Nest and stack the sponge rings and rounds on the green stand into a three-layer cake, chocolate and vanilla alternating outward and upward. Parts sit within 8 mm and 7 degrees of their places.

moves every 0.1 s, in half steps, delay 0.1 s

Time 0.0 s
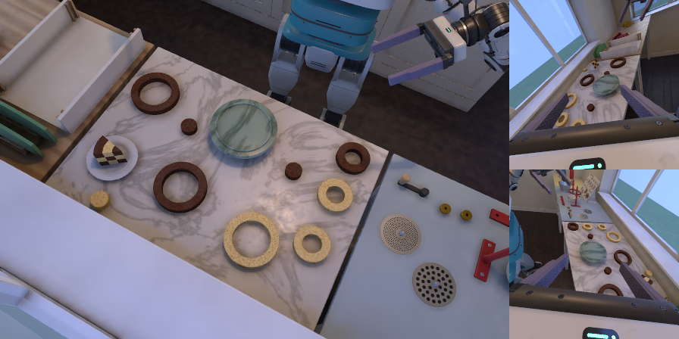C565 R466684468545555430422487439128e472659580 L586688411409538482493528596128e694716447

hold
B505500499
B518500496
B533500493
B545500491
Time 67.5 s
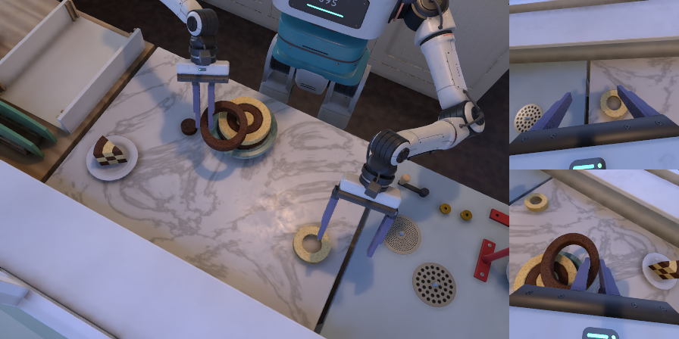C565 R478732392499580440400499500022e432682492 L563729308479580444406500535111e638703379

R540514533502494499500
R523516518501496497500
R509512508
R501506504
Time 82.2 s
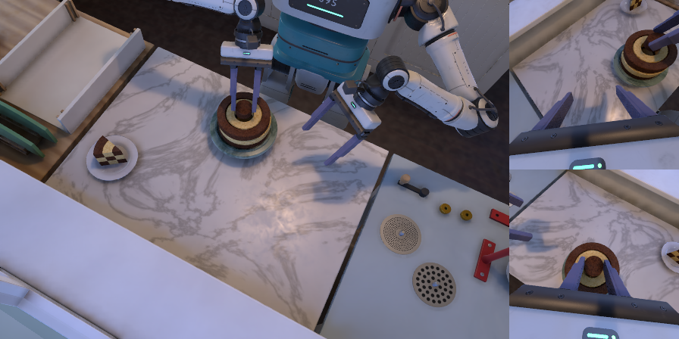C565 R503727401496585447400500507045e438677470 L551728375450583475456500590105e651707385

R500506500
R503512501
R503516501
R500516500
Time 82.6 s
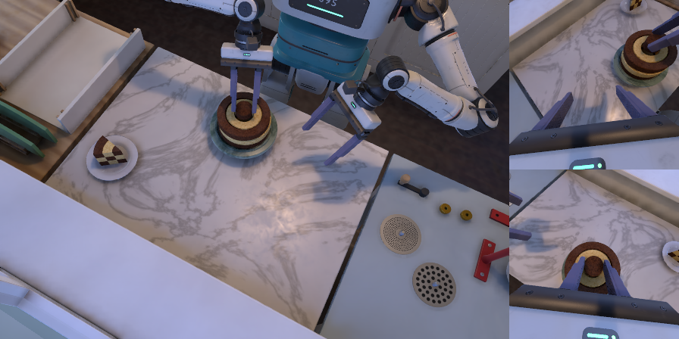C565 R503728401496585447400500507045e438677470 L551728375450583475456500590105e651707385

R500516500
R500514500500500500510
hold
R500502500
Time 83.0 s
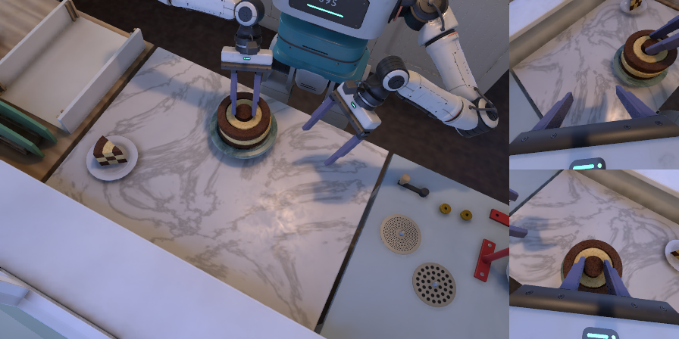C565 R503731401496585447400500507045e438679470 L551728375450583475456500590105e651707385

hold
hold
hold
R496490499
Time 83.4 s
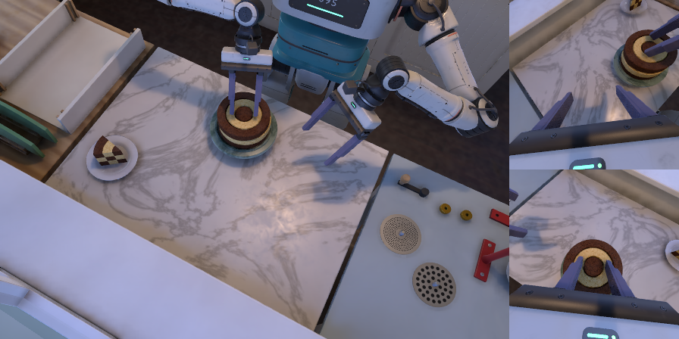C565 R503732401496585447400500507055e438680470 L551728375450583475456500590105e651707385

R486480496
R463480491
R441486486
R422494482498502501500e484500560
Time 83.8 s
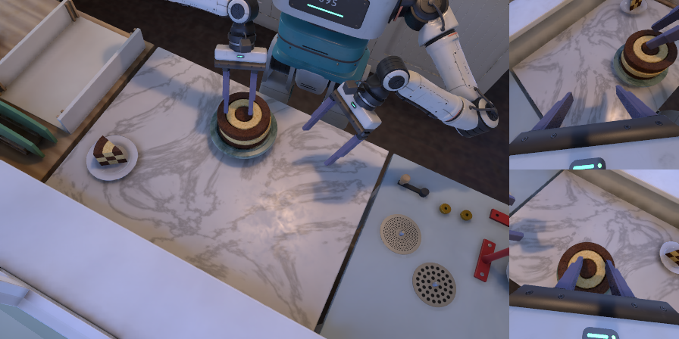C565 R497728400496585447400500507055e437679474 L551728374450583475456500590105e651707385

R413498478e485500564
R408500478
R406500476498500501500
R406502476496502501500
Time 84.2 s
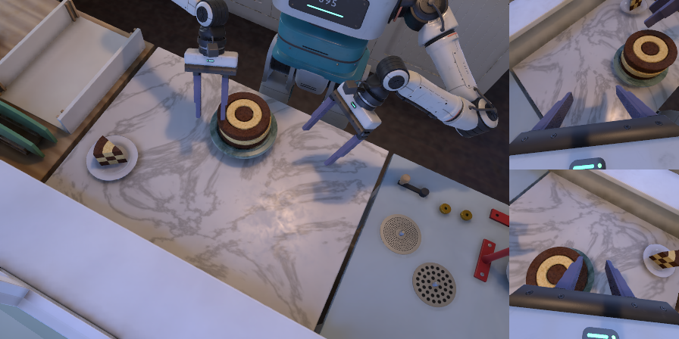C565 R478728395496584446400500507055e433679487 L551728375450583475456500590105e651707385

R410502477
R420500480498502501500
R434500484
R452500489
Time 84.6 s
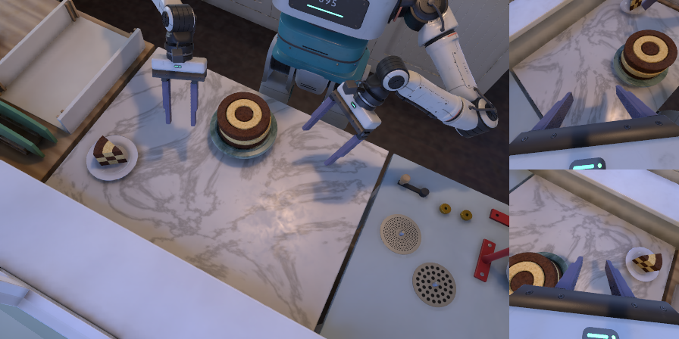C565 R459728390495583445400500508055e432681495 L551728374450583475456500590105e651707385

R468500494
R484500497
R493500498
hold
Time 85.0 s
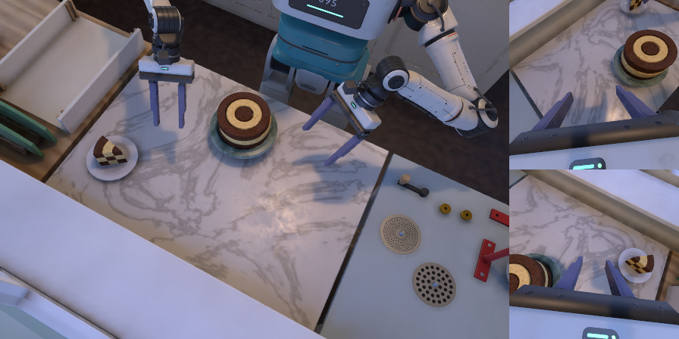C565 R453728389495583445400500509055e432681497 L551728375450583475456500590105e651707385

hold
hold
hold
hold
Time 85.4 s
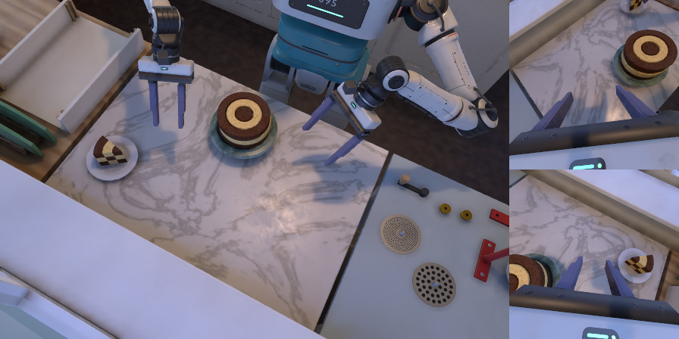C565 R453728389495583445400500509055e432681497 L551728375450583475456500590105e651707385

hold
hold
hold
hold
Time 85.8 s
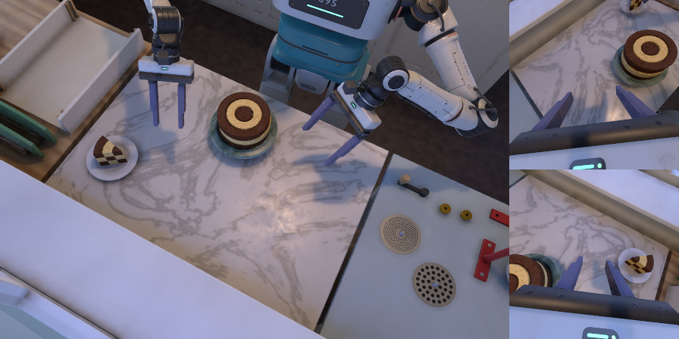C565 R453728389495583445400500509055e432681497 L551728375450583475456500590105e651707385

done
